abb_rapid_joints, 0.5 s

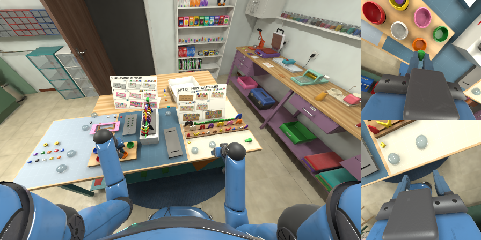R joints 3 -8 136 1 -103 -3, 431 -227 967, 41 0 -91, 1 -100 0, 63. L joints 23 7 115 1 -112 13, 461 375 933, 17 6 -98, 57 -82 5, 16. Torso joints 706. Base. Head 0 49. Camera 108 0 1630, 66 0 -75, 0 -100 0
T_ROB_R: MoveAbsJ [2.8,-8.2,135.7,1.4,-103.0,-2.6], vmax, fine, tool0;
T_ROB_R: g_MoveTo 62.8;
T_ROB_L: MoveAbsJ [23.1,7.5,114.6,0.7,-111.7,12.6], vmax, fine, tool0;
T_ROB_L: g_MoveTo 16.3;
Set_torso [706.3];
Set_base [0.0,0.0,0.0];
Set_head [-0.1,48.7];

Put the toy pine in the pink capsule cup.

T_ROB_R: MoveAbsJ [2.9,-8.3,135.8,1.4,-103.0,-2.6], vmax, fine, tool0;
T_ROB_L: MoveAbsJ [25.8,25.1,87.7,-0.1,-111.6,0.3], vmax, fine, tool0;
T_ROB_L: g_MoveTo 15.3;
Set_base [0.1,0.0,0.0];
Set_head [-0.3,48.7];
